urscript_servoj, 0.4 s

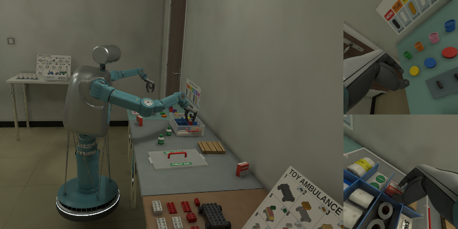R joints 84 20 -62 63 49 -63 44, 726 -124 862, 2 21 -98, 100 -2 1, 11, tips 15 29 125, 16 66 126, 6 43 67. L joints 62 75 -34 60 79 -62 -10, 544 656 892, 1 0 -100, -98 -21 -1, 12, tips 15 -28 124, 15 -66 126, 6 -43 74. Torso joints 201. Base. Camera 162 -1910 1482, 22 93 -30, 98 -21 7
servoj([1.4610, 0.3536, -1.0825, 1.1059, 0.8474, -1.1030, 0.7637]) # right
rq_move(226) # right
set_thumb([0.015, 0.029, 0.125]) # right
set_index([0.016, 0.066, 0.126]) # right
set_middle([0.006, 0.043, 0.067]) # right
servoj([1.0758, 1.3014, -0.5875, 1.0551, 1.3836, -1.0780, -0.1682]) # left
rq_move(223) # left
set_thumb([0.015, -0.028, 0.124]) # left
set_index([0.015, -0.066, 0.126]) # left
set_middle([0.006, -0.043, 0.074]) # left
set_torso([0.201])
set_base([0.000, 0.000, 0.0000])

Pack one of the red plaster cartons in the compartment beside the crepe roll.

servoj([1.4446, 0.3507, -1.0845, 1.0972, 0.8381, -1.0827, 0.7623]) # right
rq_move(255) # right
set_thumb([0.016, 0.034, 0.124]) # right
set_index([0.016, 0.060, 0.125]) # right
set_thumb([0.015, -0.027, 0.124]) # left
set_base([0.000, 0.000, -0.0001])
